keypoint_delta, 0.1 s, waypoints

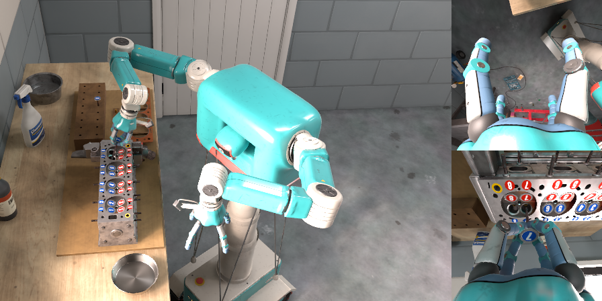R -298 1233 1351, -32 94 -10, -55 -27 -79, 3, tips 0 -7 121, 8 0 122, 0 10 121, -5 0 122. L 37 1130 878, 0 100 0, -66 0 75, 126, tips 0 73 123, 73 0 123, 0 -73 123, -73 0 123. Base. Camera 1441, 5 68 73, 100 -8 0

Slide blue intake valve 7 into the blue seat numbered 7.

R486544498498499496503501503t500511492i479499486m500482488r521499485 L500500500 B501500500
